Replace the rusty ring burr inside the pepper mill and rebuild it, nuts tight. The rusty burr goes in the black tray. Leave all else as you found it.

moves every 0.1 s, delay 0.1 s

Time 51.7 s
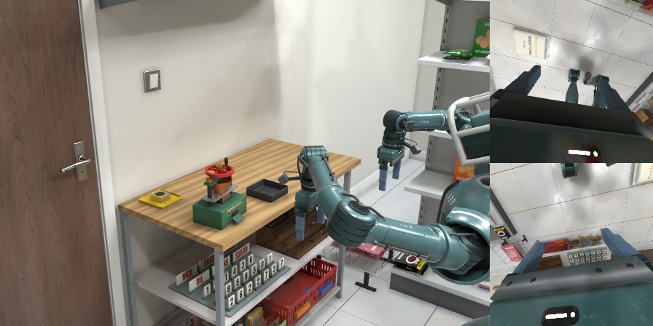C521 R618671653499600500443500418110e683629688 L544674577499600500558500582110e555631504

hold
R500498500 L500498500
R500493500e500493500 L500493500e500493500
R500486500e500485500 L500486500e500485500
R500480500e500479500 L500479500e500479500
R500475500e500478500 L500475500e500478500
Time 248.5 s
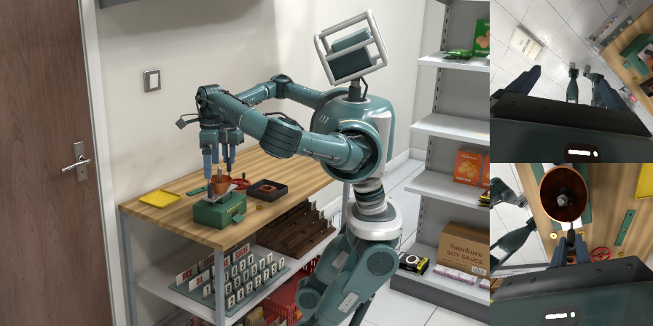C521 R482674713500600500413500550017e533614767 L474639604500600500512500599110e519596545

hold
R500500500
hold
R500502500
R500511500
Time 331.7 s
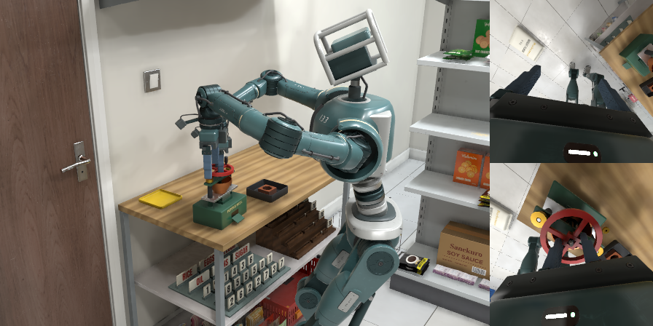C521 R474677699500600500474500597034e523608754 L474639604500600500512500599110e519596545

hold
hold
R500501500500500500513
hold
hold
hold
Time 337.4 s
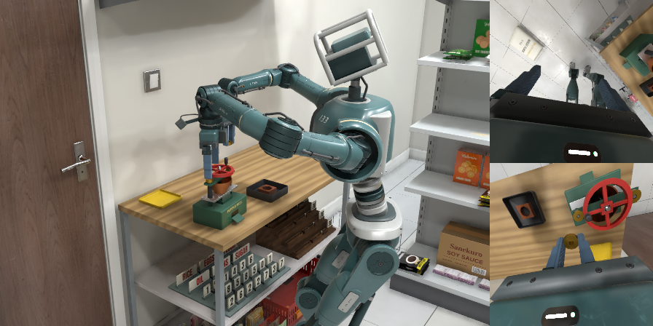C521 R481657719499600500449500414025e537604768 L474639604500600500512500599110e519596545

R488504464500448499500e476500477
R488517466499447500500e477507479
R489526471499450500500
R494531481499462500500
R497530490500476501500
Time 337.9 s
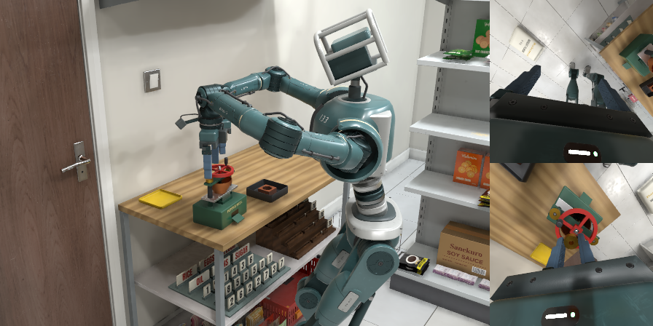C521 R475661701500600500540500408025e525606757 L474639604499600500512500599110e519595545

R499520496500488501500
R500507499500496500500
hold
hold
R499501502
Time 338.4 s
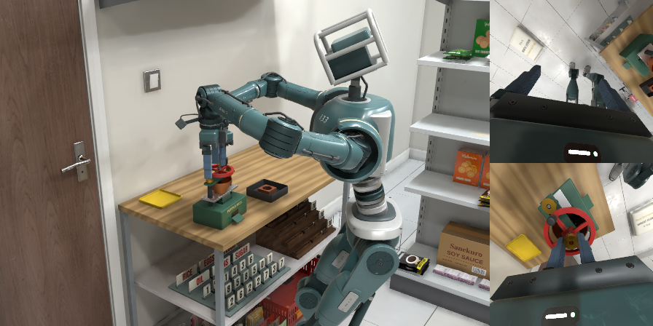C521 R475670698500600500560500420025e523610755 L474639604500600500512500599110e519596545

R498503503
R498506502
R499507501
R500505500
hold
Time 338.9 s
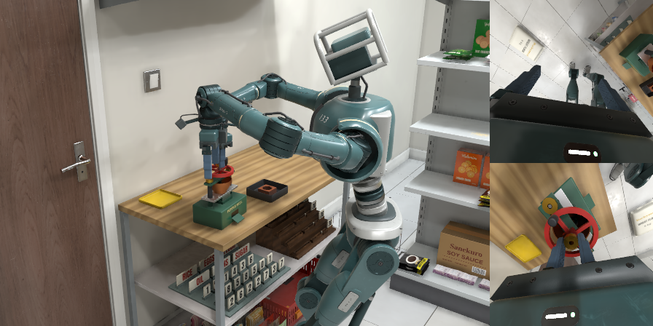C521 R474672699500600500560500420025e523611755 L474639604500600500512500599110e519596545

R501501500
hold
hold
R500502500
R500504500500504500500
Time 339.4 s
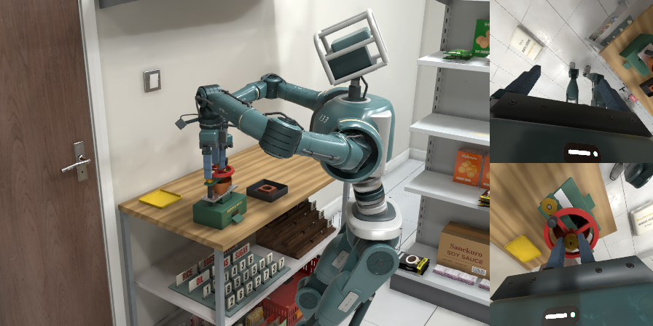C521 R474673699500600500560500420025e523612756 L474639604500600500512500599110e519596545

R500504500500523500500
R500501501500543500500
R500501501500554500500e500493498
R500501501500556500500
R500501500500556500500
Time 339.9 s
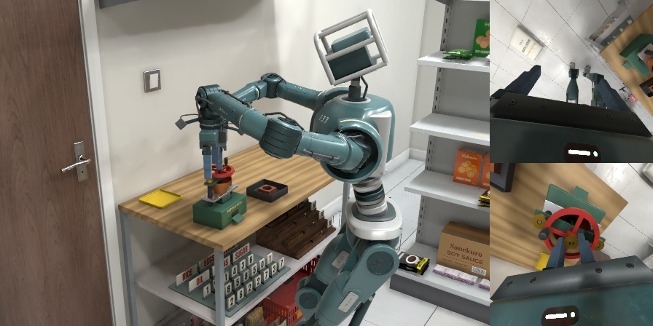C521 R474673699500600499502499400025e523611755 L474639604500600500511500599110e519596545

R500501500500557500500
R500501500500557500500
R500501500500557500500e500496499
R500501500500556500500
R500501500500557500500e500493498
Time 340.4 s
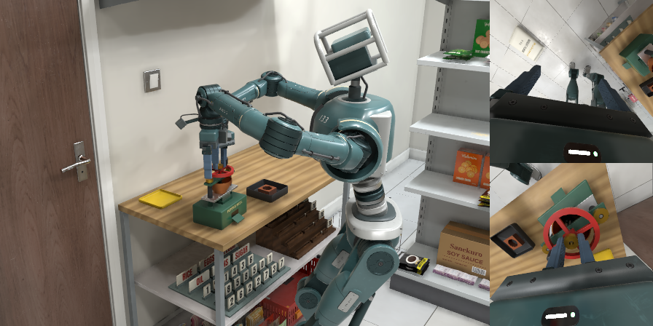C521 R474674699500600500415500447025e523609755 L474639604499600500512500599110e519596545

R500501500500557500500
R500501500500557500500
R500501500500557500500
R499501500500556500500e500493497
R499501500500556500500
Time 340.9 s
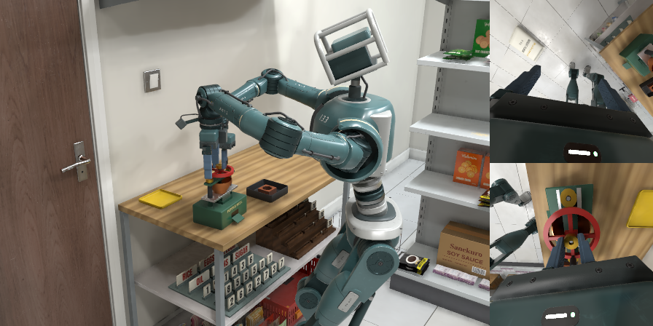C521 R474674699500600499411500545025e523606754 L474639604500600500512500599110e519596545

R499501500500557500500
R499501500500557500500
R499501501500557500500e500493497
R499501501500557500500
R499501501500557500500
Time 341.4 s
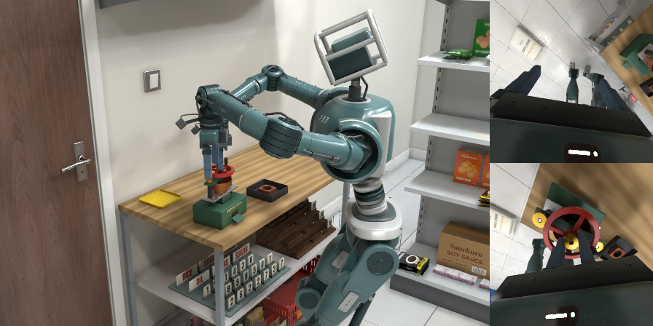C521 R474674699500600499492501600025e523603753 L474639604500600500512500599110e519596545

R499501501500557500500
R499501501500556500500e500492496
R499501501500556500500
R499501502500557500500
R499501502500557500500
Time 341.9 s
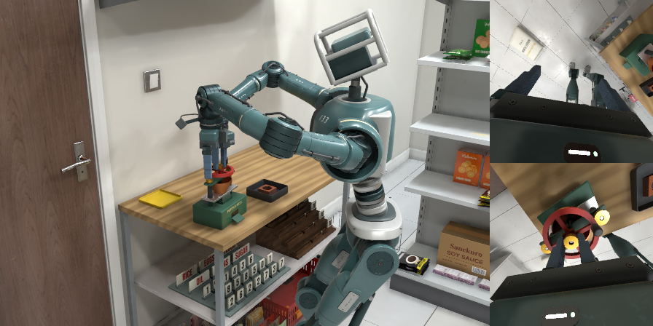C521 R474674699500600499582501558025e524599751 L474639604499600500512500599110e519596545

R499501502500557500500e501489494
R499501502500557500500
R499501502501553500500
R499501502501533500500
R499501502501513500500
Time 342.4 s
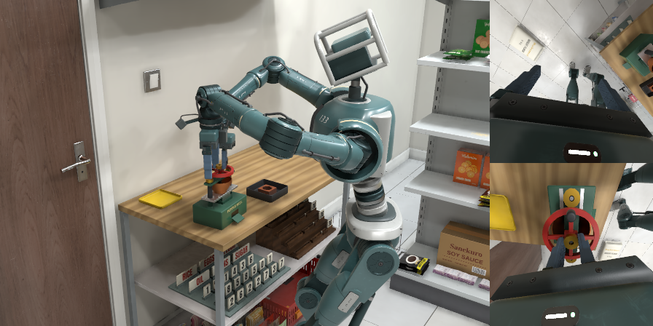C521 R474674699500600499594500465025e524594749 L474639604500600500512500599110e519596545

hold
hold
R499501502500498500512
R499501502500493500500
R500501501501475500500
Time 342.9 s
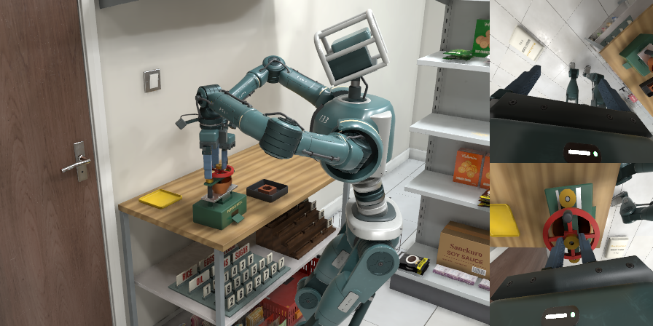C521 R474674699500600499593500462032e524594749 L474639604500600500512500599110e519596545

R500499500501455500500
R500499500500445500500
R500500500500443500500
R500500500500443500500
R500500499500443500500e499507503
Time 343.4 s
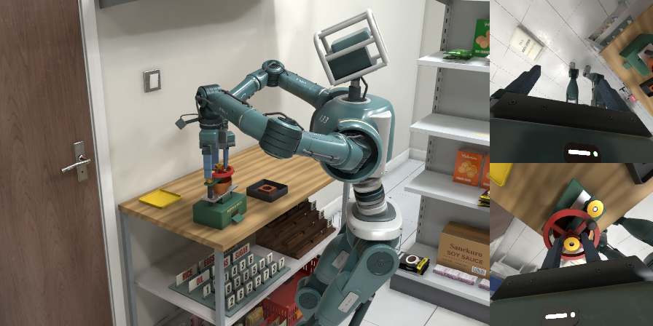C521 R474674699500600500590500545037e524598751 L474639604500600500512500599110e519596545

R500500500500443500500
R500500500500443500500
R500500500500444500500
R500500500500443500500e500505502
R501500500500443500500
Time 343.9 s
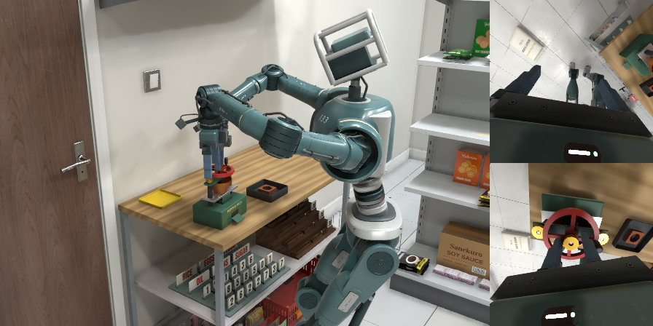C521 R474674699500600499508501600037e523602753 L474639604500600500512500599110e519596545

R500500500500443500500
R500500500500443500500
R500500500500443500500
R500500500500443500500e500502501
R500500499500443500500
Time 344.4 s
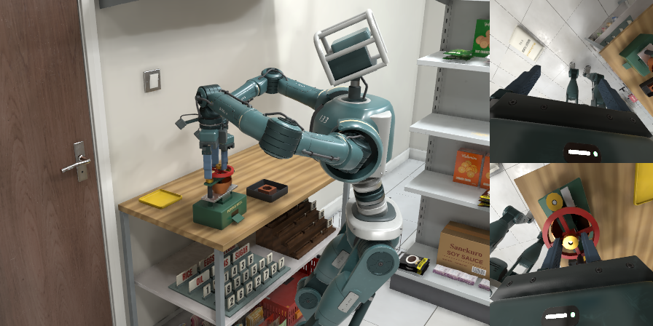C521 R474674699500600499418500557037e523606754 L474639604500600500512500599110e519596545

R500500499500444500500
R500501500500444500500
R500500500500443500500
R500500500500443500500
R500500500500443500500e500503501
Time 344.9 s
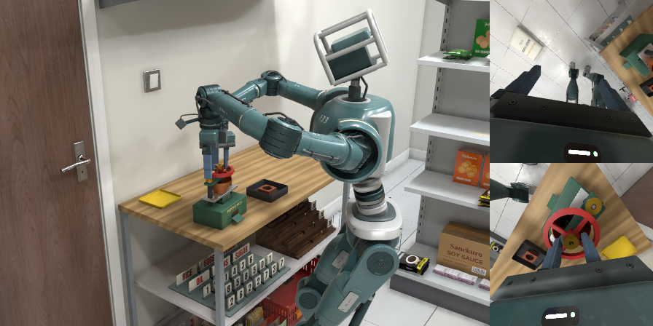C521 R474674699499600499409499459037e523608755 L474639604500600500512500599110e519596545

R500500500500443500500
R500500500500443500500
R500500500500443500500
R500500500500443500500
R500500500500447500500e499501499
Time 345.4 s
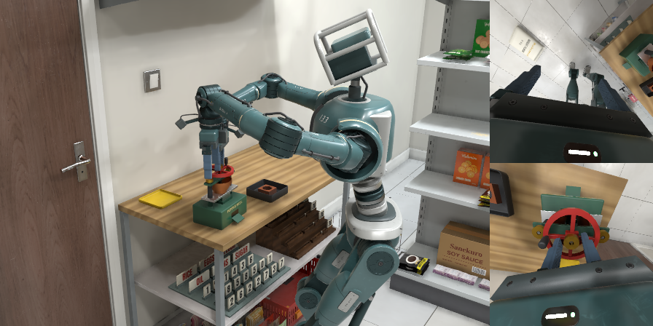C521 R474674699499600499488499401037e523611756 L474639604500600500512500599110e519596545

R500500500501465500500
hold
R500500500500498500500
hold
hold
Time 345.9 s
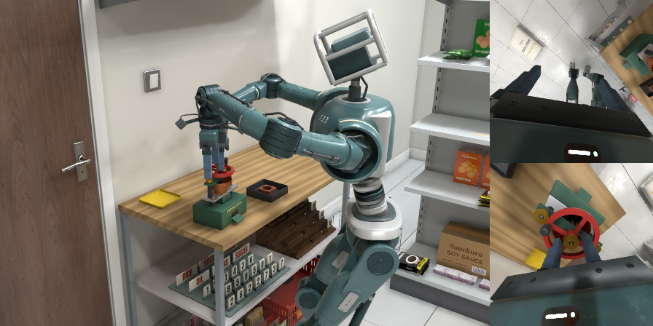C521 R474674699499600499529500404037e523611755 L474639604500600500512500599110e519596545

R500500500500502500463
R500500500500507500500
R500500500500525500500
R500500501500545500500
R500500500500555500500
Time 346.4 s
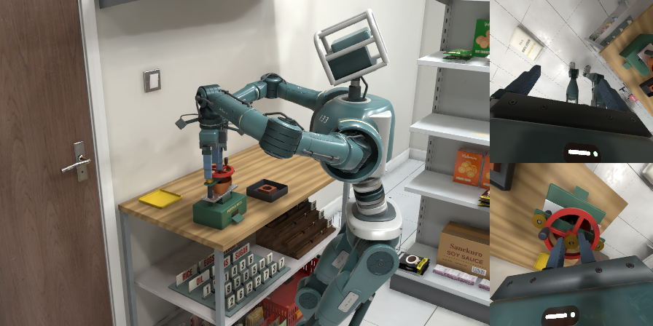C521 R474674699499600499505499400026e523611755 L474639604500600500512500599110e519596545

R500500500500557500500e500493498
R500500500500557500500
R500500500500557500500
R500500500500557500500
R500500500500557500500
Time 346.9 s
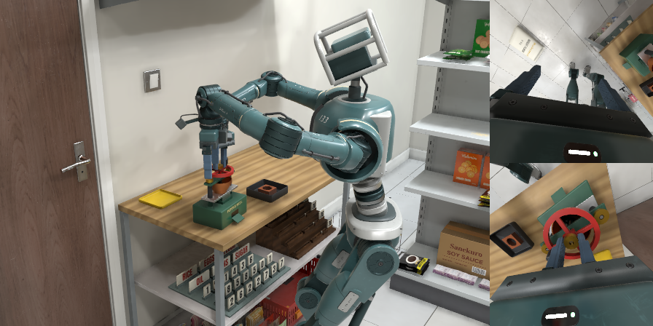C521 R474674699500600500417499445026e523609755 L474639604500600500512500599110e519596545

R500500500500557500500e500493498
R500500500500557500500
R500500500500557500500
R499500500500557500500
R499500500500557500500e501493498
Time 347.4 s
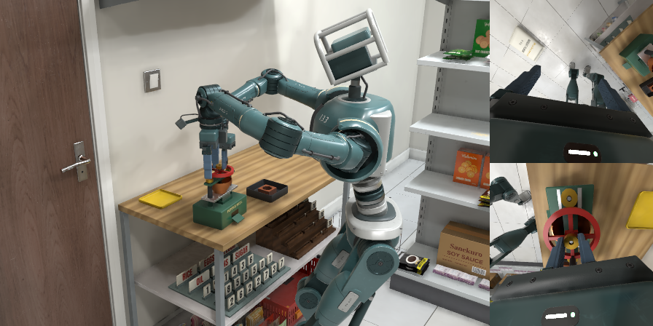C521 R474674699500600500410500543026e523606754 L474639604500600500512500599110e519596545

R499500500500557500500
R499500501500557500500
R499500501500557500500
R499500501500558500500e501490497
R499500501500557500500
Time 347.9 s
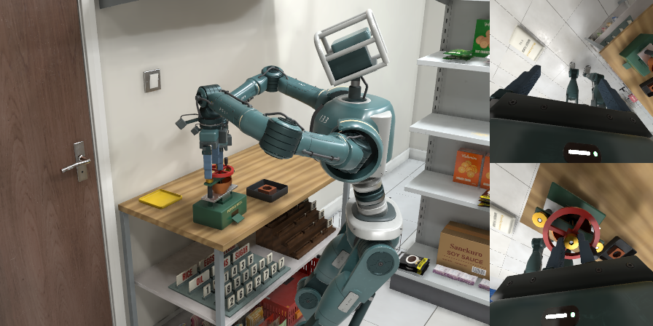C521 R474674699500600499491501600025e523604753 L474639604500600500512500599110e519596545

R499500501500557500500
R499500501500557500500
R499500501501557500500
R499500501501557500500
R499500502501557500500e501489495
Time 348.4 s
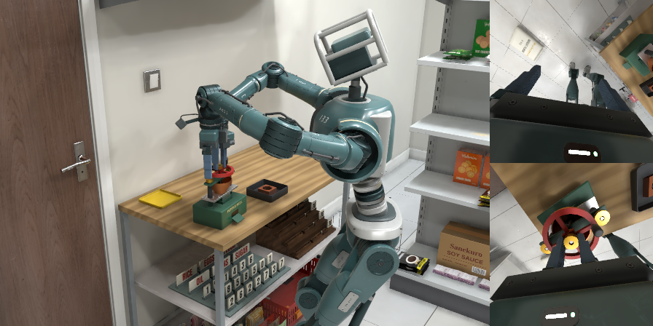C521 R474674699500600499581501559025e523600752 L474639604500600500512500599110e519596545

R499500502501558500500
R499500502501557500500
R499500502501553500500
R499500502500534500500
R499500502500513500500
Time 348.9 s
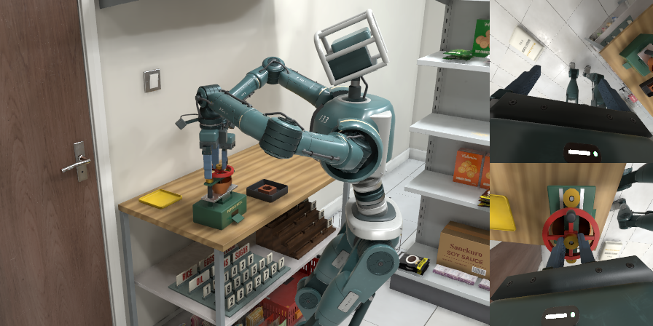C521 R474674699500600499594500465025e524595749 L474639604500600500512500599110e519596545

hold
hold
R499500502501498500512
R499500502501493500500
R500500501500475500500
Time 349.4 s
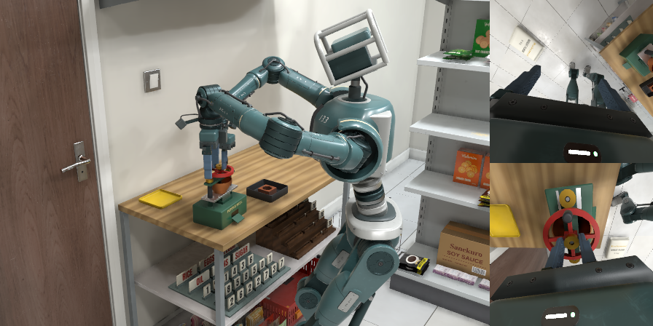C521 R474674699500600500593500462032e524594749 L474639604500600500512500599110e519596545

R501500500500456500500
R500500499500446500500e499507503
R500500500500445499500
R500500500500445500500
R500501500500445500500
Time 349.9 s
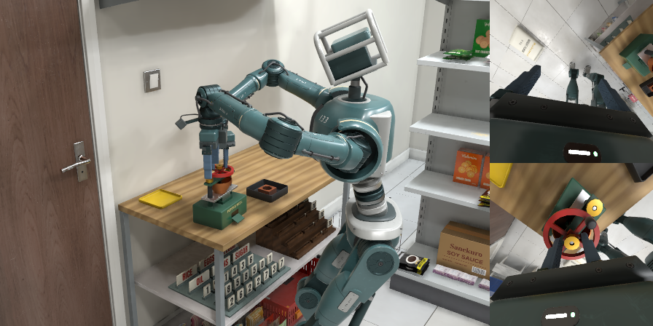C521 R474674699500600500591500542037e524597751 L474639604500600500512500599110e519596545

R500500500500445500500
R500500500500445500500
R500500500500445500500e500504502
R500500499500445500500
R500500499500445500500
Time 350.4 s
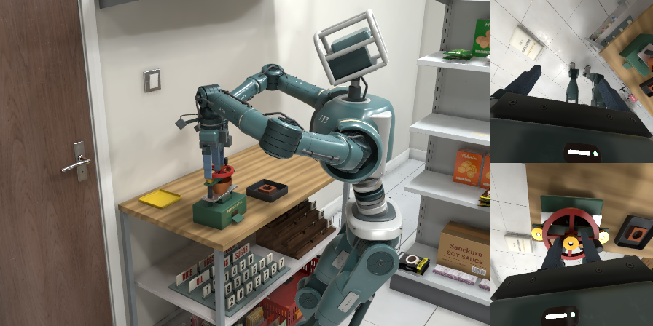C521 R474674699500600500513500599037e523602753 L474639604500600500512500599110e519596545

R501501500500445500500
R500500501500445500500
R500500500500444500500
R500500500500444500500e499503500
R500500500500445500500
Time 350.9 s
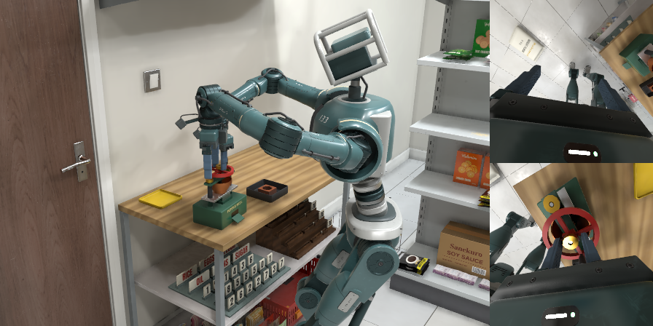C521 R474674699499600500424500565037e523606754 L474639604500600500512500599110e519596545

R500500500500445500500
R500501500500445500500
R500500500500445500500
R500500500500445500500
R500500500500445500500e499501499
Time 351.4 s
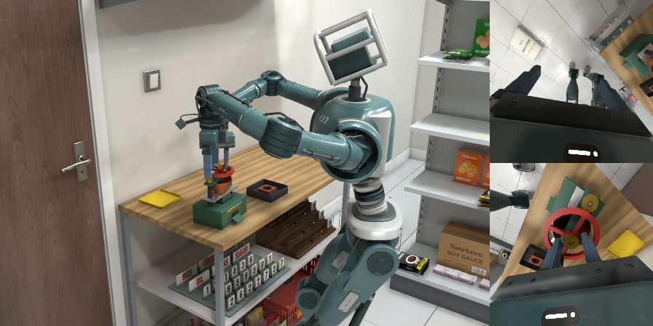C521 R474674699499600499405499470037e523608755 L474639604500600500512500599110e519596545

R500500500500445500500
R500500499500445500500
R500500500500445500500
R500500500500444500500
R500500500500449500500
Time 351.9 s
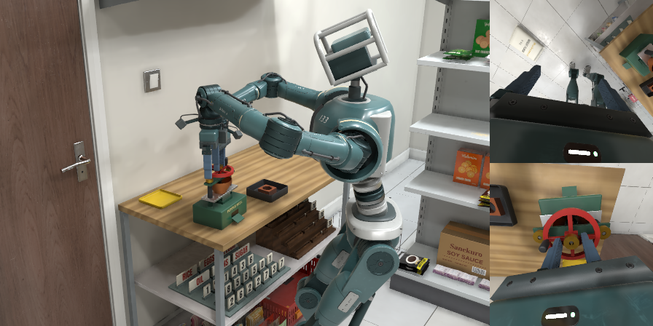C521 R474674699499600499474499403037e523610755 L474639604500600500512500599110e519596545

R500500500501468500500
R500500500501488500500
R500500500500498500500
R500500500
R500500500500500500463
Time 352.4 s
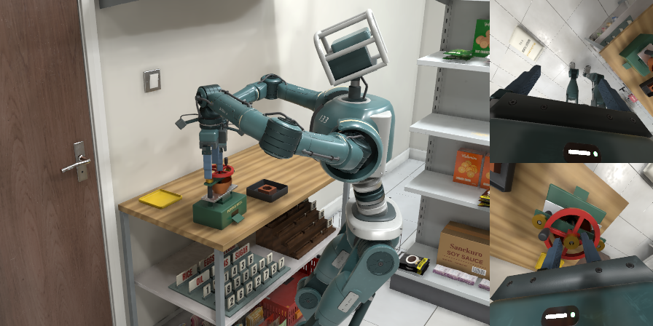C521 R474674699500600500512500401037e523612756 L474639604500600500512500599110e519596545

R500500500500502500500
R500500500500507500500
R500500500500525500500e500495499
R500500500500543500500
R500500500500553500500
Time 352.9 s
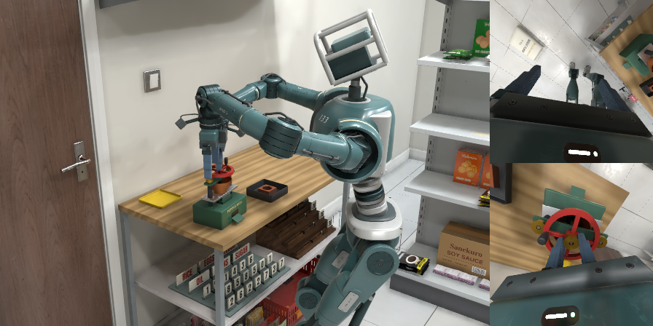C521 R474674699500600500488499401027e523611755 L474639604500600500512500599110e519596545

R500500500500555500500
R500500500500555500500e500494498
R500500501500555500500
R500500501500555500500
R500500501500555500500
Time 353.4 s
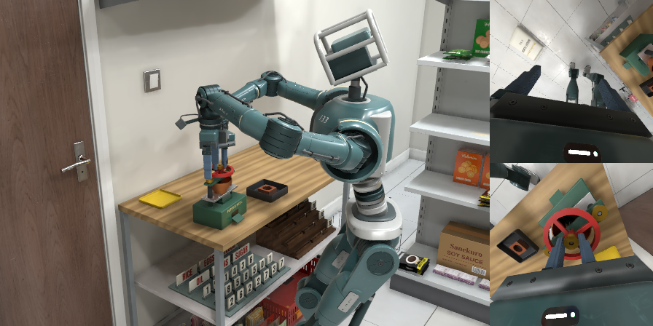C521 R474674699500600499410500455027e523609755 L474639604500600500511500599110e519596545

R500500501500556500500e500493498
R500500501500556500500
R500500501500555500500
R500500501500555500500
R499500501500555500500e500493497
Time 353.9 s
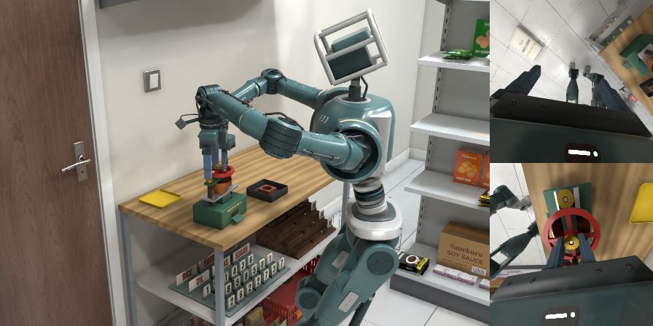C521 R474674699500600499414500552027e523606754 L474639604500600500512500599110e519596545

R499500501500556500500
R499500501500555500500
R499500501500555500500
R499500501500555500500
R499500501500555500500e501491497
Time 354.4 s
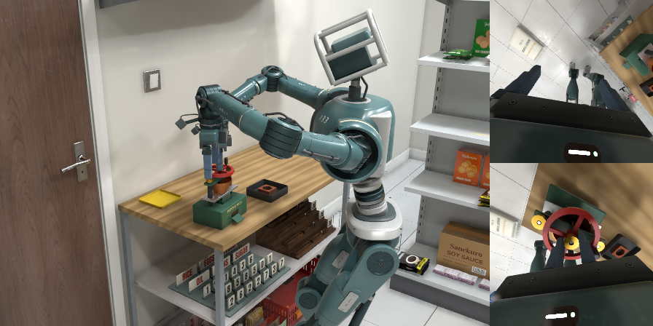C521 R474674699500600499497501600027e523604753 L474639604500600500512500599110e519596545

R499500501500556500500
R499500501500555500500
R499500501500556500500
R499500501500556500500
R499500501500555500500e501490496
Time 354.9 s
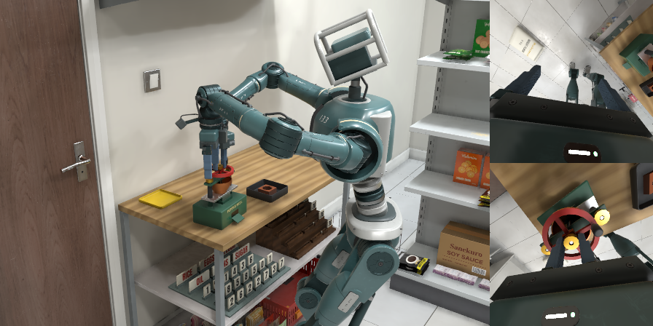C521 R474674699500600499583500556027e523600752 L474639604500600500512500599110e519596545

R499500501500555500500
R499500501501555500500
R499500501501552500500
R499500501500533500500
R499500501500513500500
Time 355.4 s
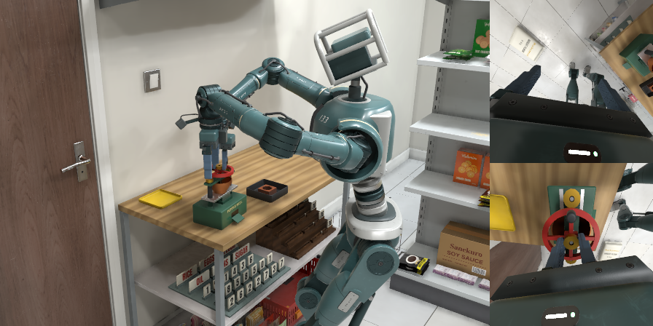C521 R474674699500600499594500465027e524595749 L474639604500600500512500599110e519596545

hold
hold
R499500501500498500510
R499500501500493500500
R500500501500475500500
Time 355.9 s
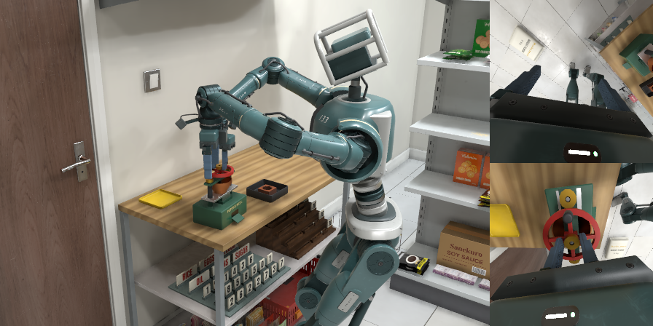C521 R474674699500600499593500462035e524595749 L474639604500600500512500599110e519596545

R500500500500456500500
R501500499500446500500e500505503
R500500500500444500500
R500500500500444500500
R500500500500444500500
